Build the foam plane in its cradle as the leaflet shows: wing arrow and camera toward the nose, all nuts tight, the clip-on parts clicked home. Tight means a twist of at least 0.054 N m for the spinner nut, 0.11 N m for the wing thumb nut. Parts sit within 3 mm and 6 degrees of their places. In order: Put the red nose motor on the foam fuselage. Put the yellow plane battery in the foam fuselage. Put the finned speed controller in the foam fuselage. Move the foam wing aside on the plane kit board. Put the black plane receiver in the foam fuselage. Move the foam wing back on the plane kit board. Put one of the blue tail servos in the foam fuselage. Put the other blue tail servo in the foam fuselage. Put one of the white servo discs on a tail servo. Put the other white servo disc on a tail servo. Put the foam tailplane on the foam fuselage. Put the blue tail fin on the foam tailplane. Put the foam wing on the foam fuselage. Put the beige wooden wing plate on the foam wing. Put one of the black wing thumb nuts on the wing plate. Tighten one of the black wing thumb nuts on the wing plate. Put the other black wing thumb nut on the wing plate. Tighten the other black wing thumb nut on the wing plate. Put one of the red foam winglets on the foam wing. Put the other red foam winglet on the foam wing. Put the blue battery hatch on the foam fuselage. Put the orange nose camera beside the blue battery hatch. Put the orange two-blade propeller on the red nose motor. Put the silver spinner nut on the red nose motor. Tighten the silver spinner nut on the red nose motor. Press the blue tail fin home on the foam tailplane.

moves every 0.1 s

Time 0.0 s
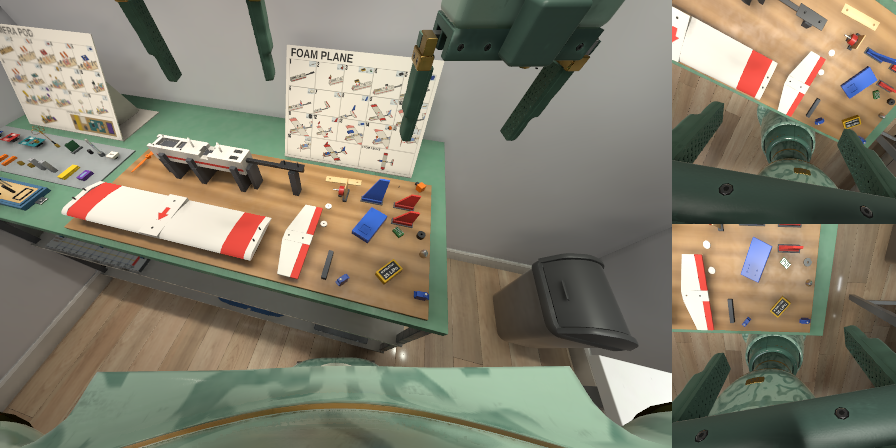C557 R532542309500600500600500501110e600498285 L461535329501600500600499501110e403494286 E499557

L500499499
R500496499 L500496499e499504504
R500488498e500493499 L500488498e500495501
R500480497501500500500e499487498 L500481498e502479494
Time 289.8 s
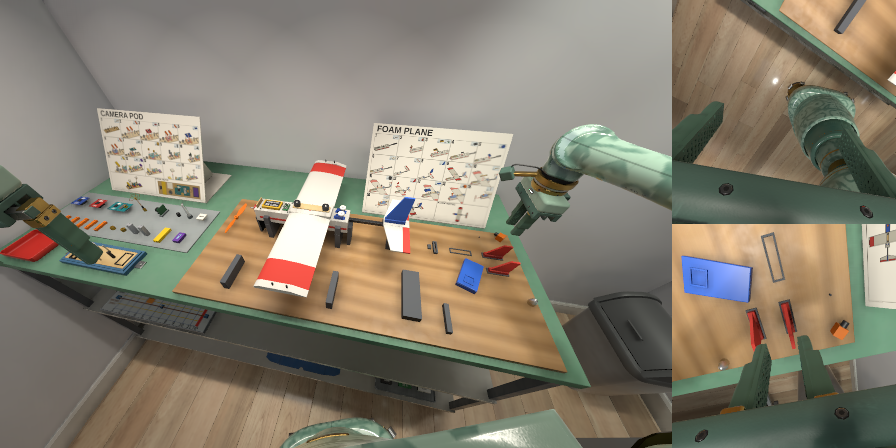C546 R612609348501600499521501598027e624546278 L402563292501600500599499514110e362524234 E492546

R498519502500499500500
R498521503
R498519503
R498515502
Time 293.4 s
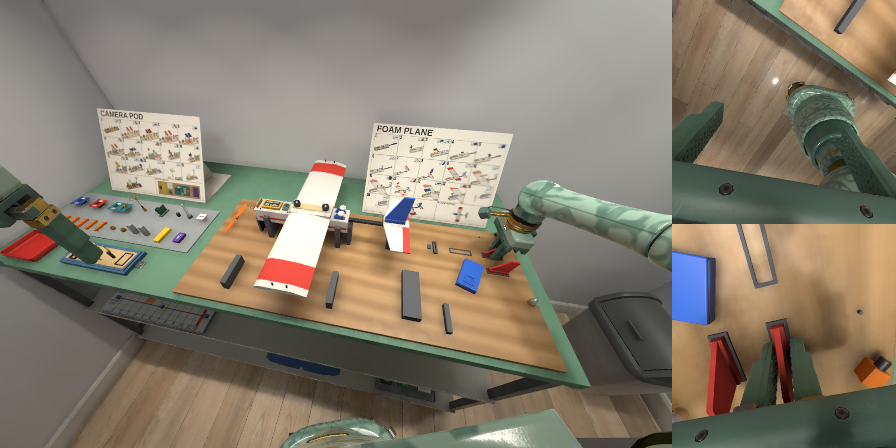C546 R615639349501600499519501598014e620557282 L402563292501600500599499514110e362524234 E492546

R500499500500500500497
hold
hold
hold
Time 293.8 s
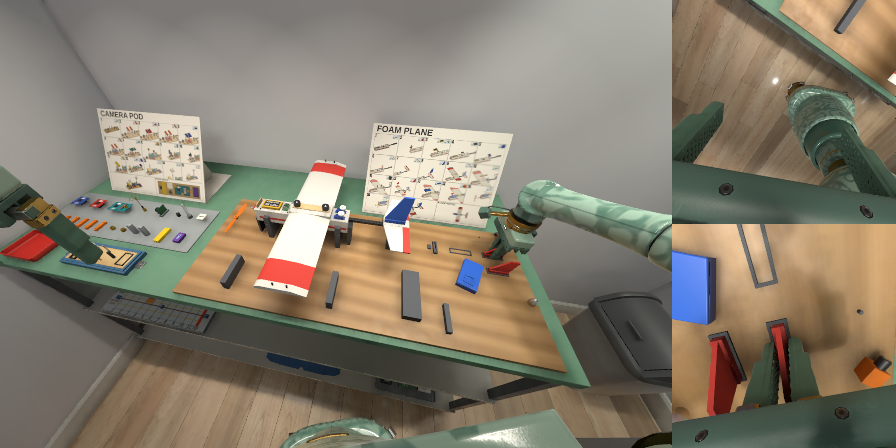C546 R615639349501600499519501598011e620557282 L402563292501600500599499514110e362524234 E492546

R500500500501500500497
hold
hold
hold
R500497499
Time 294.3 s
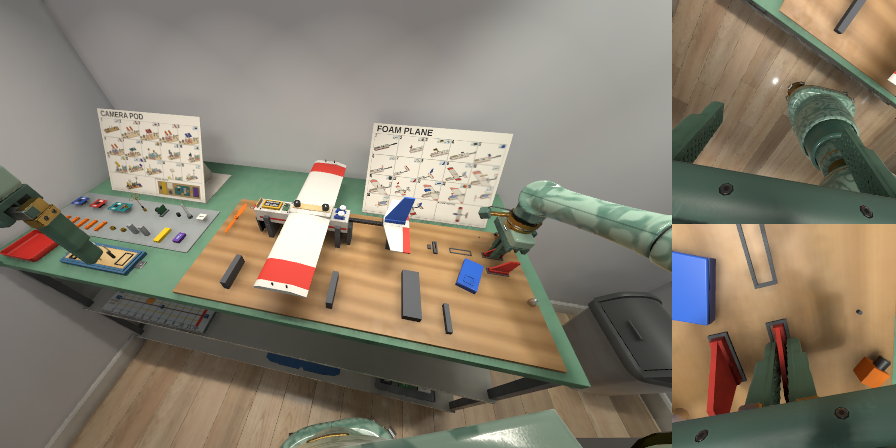C546 R615638349501600500519500598008e620557282 L402563292501600500599499514110e362524234 E492546

R501493499500501500496
R506484497500503500500
R512476494500505500500
R522468490500509500500
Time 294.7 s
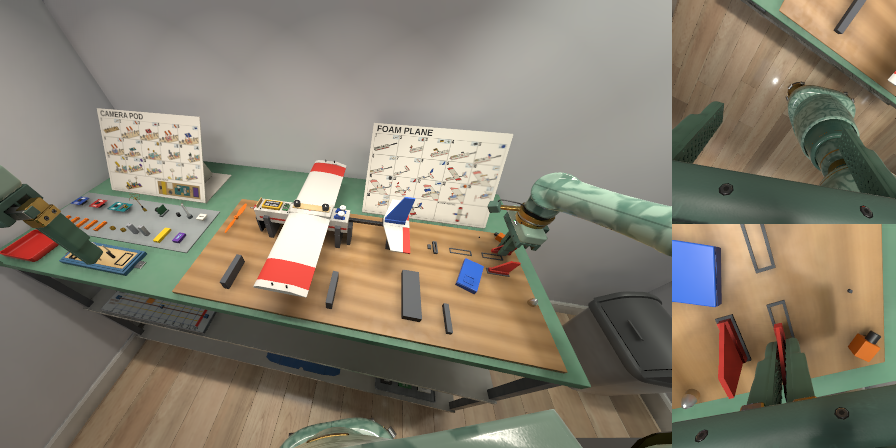C546 R618631347501600500524500597006e622554279 L402563292501600500599499514110e362524233 E492546

R530462487500512500500
R538460483500515500500
R543460481499518500500
R546460480500519500500
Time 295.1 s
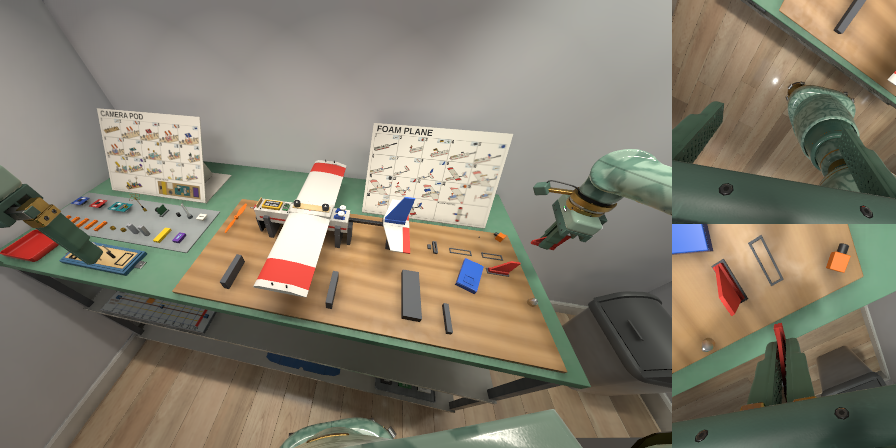C546 R635614340501600500546500589006e628547270 L402563292501600500599499514110e362524234 E492546

R546460480500519501500
R547460479500519501500
R546461480500519500500
R541465482499517500500
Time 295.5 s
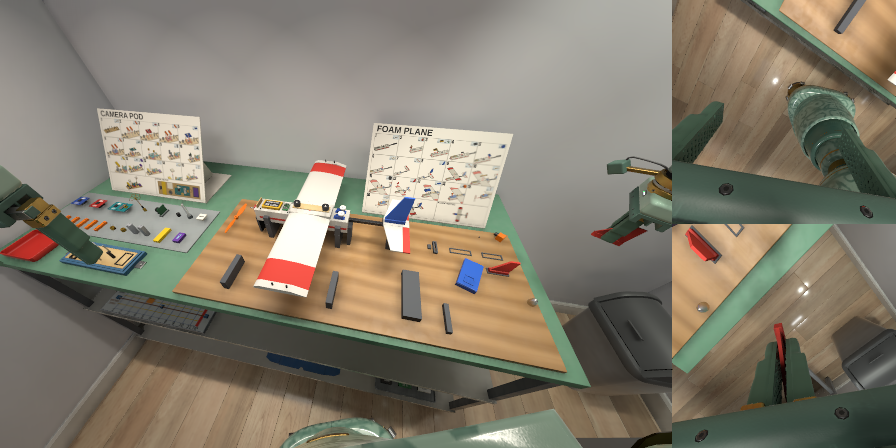C546 R654597331500600500569499572006e631542263 L402563292501600500599499514110e362524234 E492546

R534471485499514500500
R525479489500510500500
R516486493500507499500
R508493497
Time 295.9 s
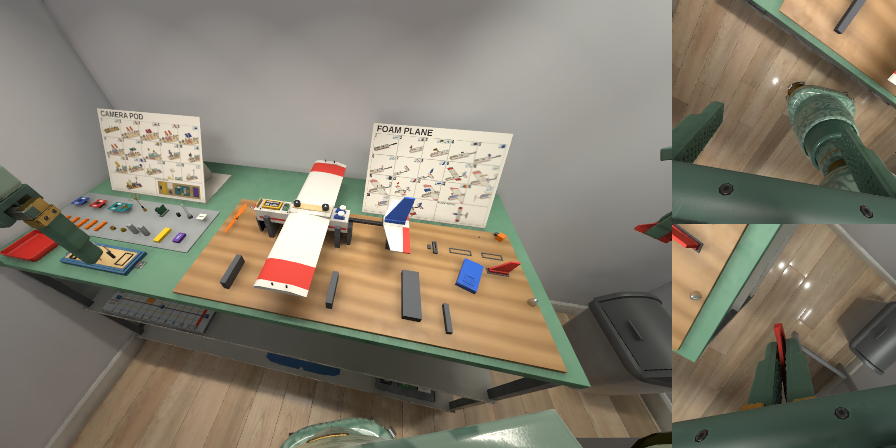C546 R663589327500600500578500562006e631541262 L402562292501600500599499514110e362524234 E492546

hold
R500500500
hold
hold
B502502504
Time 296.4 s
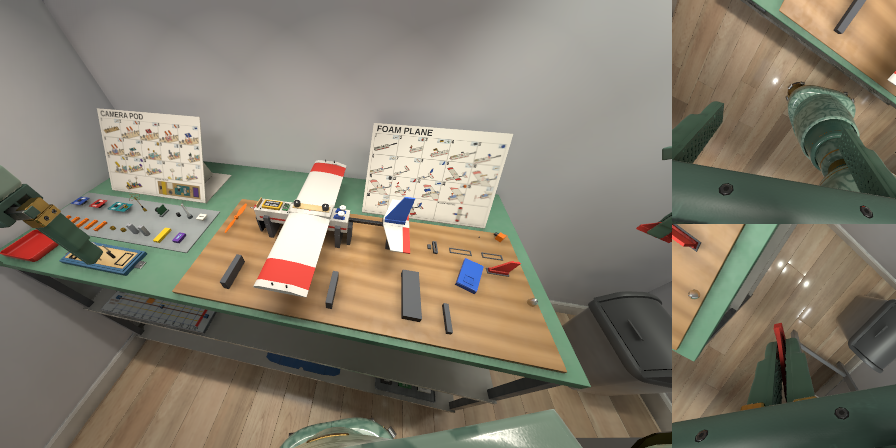C546 R664589327501600500578500562006e631541263 L402562292501600500599499514110e362524234 E492546

B506505513
B510510523
B514514532
B517518541
